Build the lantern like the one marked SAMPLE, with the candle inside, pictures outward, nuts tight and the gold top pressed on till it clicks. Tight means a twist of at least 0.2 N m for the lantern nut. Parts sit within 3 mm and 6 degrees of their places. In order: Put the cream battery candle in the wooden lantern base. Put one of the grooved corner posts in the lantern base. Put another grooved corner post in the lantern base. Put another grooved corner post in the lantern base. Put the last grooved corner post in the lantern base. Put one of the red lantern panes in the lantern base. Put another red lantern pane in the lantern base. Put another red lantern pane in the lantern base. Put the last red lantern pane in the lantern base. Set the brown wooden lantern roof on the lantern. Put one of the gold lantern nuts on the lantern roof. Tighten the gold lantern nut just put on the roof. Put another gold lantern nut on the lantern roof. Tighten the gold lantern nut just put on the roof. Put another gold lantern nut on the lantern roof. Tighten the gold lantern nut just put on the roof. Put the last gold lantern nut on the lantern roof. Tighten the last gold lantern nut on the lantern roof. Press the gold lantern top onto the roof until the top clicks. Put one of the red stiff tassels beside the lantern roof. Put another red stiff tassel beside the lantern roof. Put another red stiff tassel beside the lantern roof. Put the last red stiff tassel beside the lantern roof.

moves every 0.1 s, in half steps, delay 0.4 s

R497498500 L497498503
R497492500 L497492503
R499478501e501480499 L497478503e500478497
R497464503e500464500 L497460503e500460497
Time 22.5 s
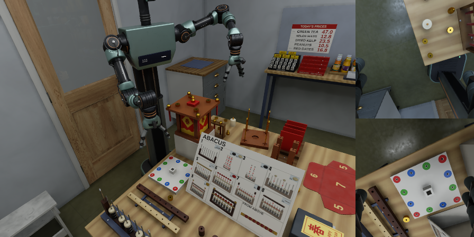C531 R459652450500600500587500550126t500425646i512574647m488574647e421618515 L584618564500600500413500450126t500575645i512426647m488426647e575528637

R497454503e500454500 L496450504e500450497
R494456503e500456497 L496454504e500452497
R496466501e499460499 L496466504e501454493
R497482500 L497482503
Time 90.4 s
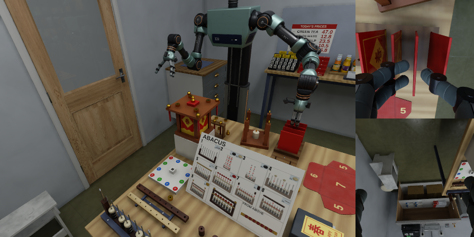C531 R469606578463583457577500436126t500425646i512574647m488574647e525614646 L650657476501600502562498578015t500517646i512485647m488485647e685582545

L504522504
L501522504t500495500i500505500m500505500
L501520504t500494500m500506500
L500518503t500494500i500506500m500506500
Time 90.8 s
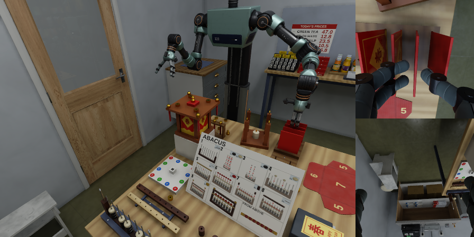C531 R469606578463583457577500436126t500425646i512574647m488574647e525614646 L650658476501600501562499578015t500517646i512485647m488485647e685582545

Lt500494500i500506500m500506500
Lt500494500i500506500m500506500
Lt500499499i500501499m500502499
L501498504t500492495i500506496m500507496
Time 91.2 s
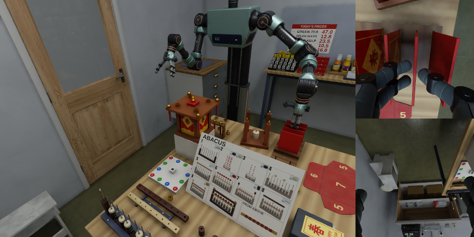C531 R469606578463583457577500436126t500425646i512574647m488574647e525614646 L650663476501600500562499578007t500512646i512488647m488489647e683585546

Lt500484491i500512494m500513493
L500498503t500479489i500516493m500516492
L500486503t500480489i500515493
L500468503
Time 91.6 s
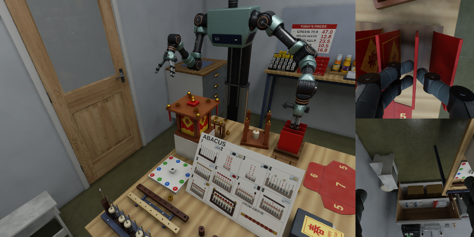C531 R469606578463583457577500436126t500425646i512574647m488574647e525614646 L650664476501600500562499578001t500510646i512491647m488492647e683586546

L496454507
L487448513499498501500
L469442528499494501500
L445432547497490500500
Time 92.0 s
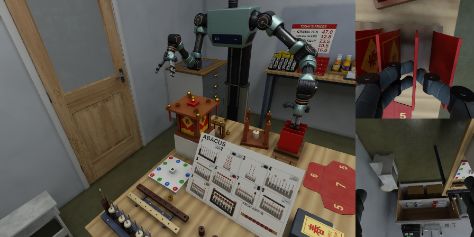C531 R469606578463583457577500436126t500425646i512574647m488574647e525614646 L650663476501600500562500578000t500508645i512493646m488493646e683586546

L425424561496488501500
L418420568496488501500
L416418569497486503500
L418420568496486504500
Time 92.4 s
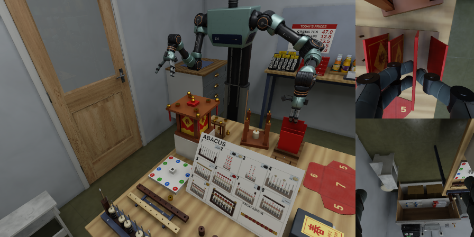C531 R469606578463582457577500436126t500425646i512574647m488574647e525614646 L644650481500600499559501581000t500508645i512493646m488493646e690575545

L419422566496486507500
L425428566496486507500
L443442565499486504500
L463458565501486501500
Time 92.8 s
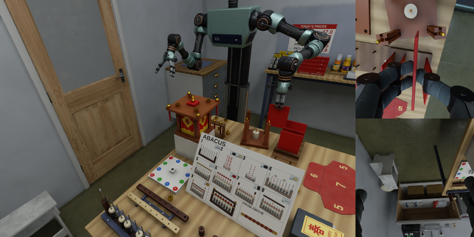C531 R469606578463583457577500436126t500425646i512574647m488574647e525614646 L629636493500600496552504585000t500508645i512493646m488493646e692568543

L480476557503488500500
L493496541503492497500
L500508523
hold
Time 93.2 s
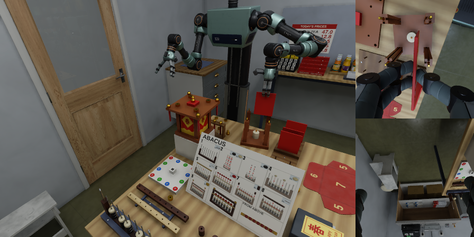C531 R469606578463583457577500436126t500425646i512574647m488574647e525614646 L615623506497600493544508590000t500508645i512493646m488493646e689573542

hold
hold
hold
L501500504
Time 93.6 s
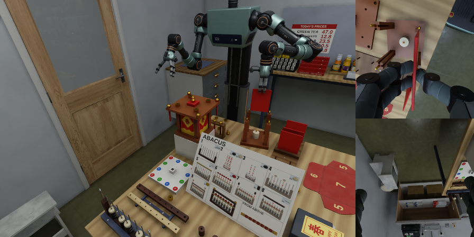C531 R469606578463582457577500436126t500425646i512574647m488574647e525614646 L613622513498600494539506592000t500508645i512493646m488493646e686580544

L504504504
L504506504499498501500
L503508503
L500508503
L500508503
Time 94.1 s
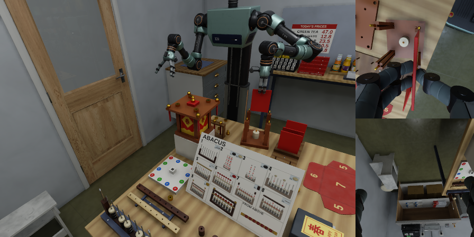C531 R469606578463583457577500436126t500425646i512574647m488574647e525614646 L613623512498600494539506592000t500508645i512493646m488493646e686580544

L500506503
L501506504
L501504504
hold
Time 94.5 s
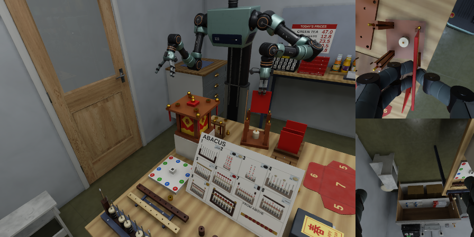C531 R469606578463583457577500436126t500425646i512574647m488574647e525614646 L613625512498600494538507592000t500508645i512493646m488493646e687580545

hold
hold
L500516503
L500538503
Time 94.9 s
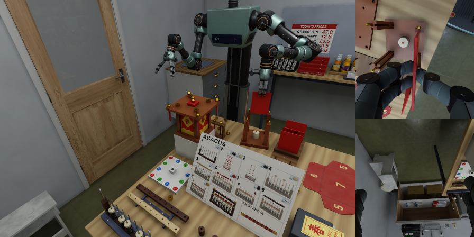C531 R469606578463583457577500436126t500425646i512574647m488574647e525614646 L613626513498600494538507592000t500508645i512493646m488493646e687581546

L501566504
L501586504
L501596504
L500592503
L500576503
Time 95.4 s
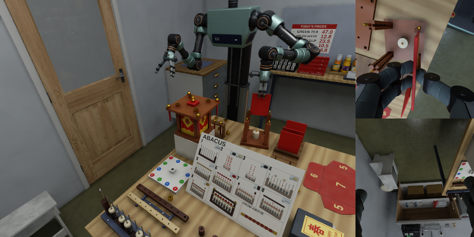C531 R469606578463583457577500436126t500425646i512574647m488574647e525614646 L613630512498600494538507592000t500508645i512493646m488493646e686585549

L500556503
L501536504
L500524503
L501514501
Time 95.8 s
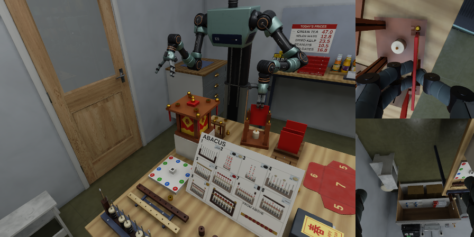C531 R469606578463583457577500436126t500425646i512574647m488574647e525614646 L613650512498600494538506592000t500508645i512493646m488493646e679600561

L500512503
L500506503
hold
L501500501
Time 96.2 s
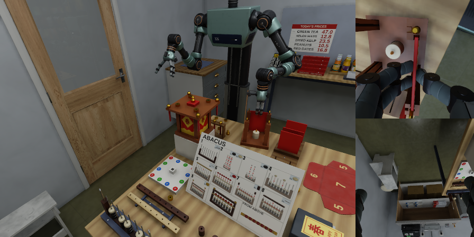C531 R469606578463583457577500436126t500425646i512574647m488574647e525614646 L613659513498600494538506592000t500508645i512493646m488493646e676604567

hold
Lt500486493i500511495m500513494
Lt500495498i500504498m500504498
L501498501t500501500i500499500m500499500
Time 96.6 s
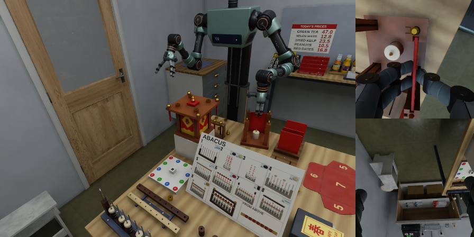C531 R469606578463582457577500436126t500425646i512574647m488574647e525614646 L613661513498600494539507592000t500508645i512493646m488493646e675605568

Lt500502500i500498500m500498500
Lt500503500i500497500m500497500
Lt500504500i500496500m500496500
Lt500505500i500496500m500495500
Lt500503500
L500492503t500502500i500498500m500498500
L500478503
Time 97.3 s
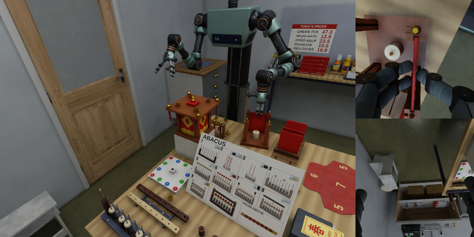C531 R469606578463583457577500436126t500425646i512574647m488574647e525614646 L613661512498600494538507592006t500512645i512489646m488489647e675605568

L501464501500502500500t500502500i500498500m500499500
L504460493501502501500
L509464477503502503500
L517468449506506508500
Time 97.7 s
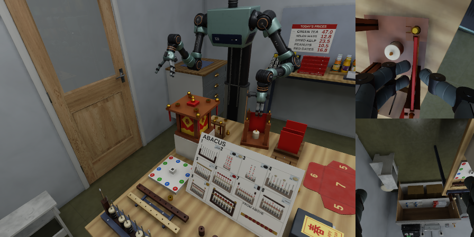C531 R469606578463582457577500436126t500425646i512574647m488574647e525614646 L613660513498600494538507592012t500515645i512486646m488486647e675605568

L531474429507510513500
L552482425508514514500
L572492437510516516500
L595500451511516517500
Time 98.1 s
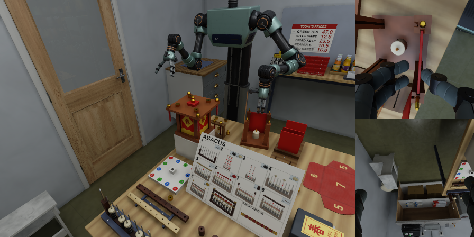C531 R469606578463582457577500436126t500425646i512574647m488574647e525614646 L614653509496600495540506592015t500517645i512485646m488485647e679600562

L610506458513518518500
L613510463513518518500
L609512468513516516500
L596514475511514514500
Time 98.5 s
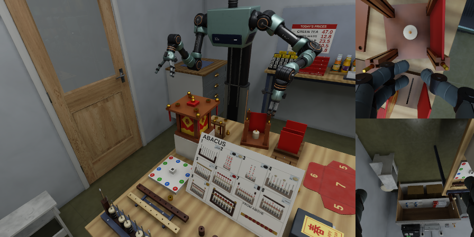C531 R469606578464583457577500436126t500425646i512574647m488574647e525614646 L626650495486599503549504587015t500517645i512484646m488485647e689582549

L574514483510512510500
L547518493506510506500
L523518500503506503500
L508510503
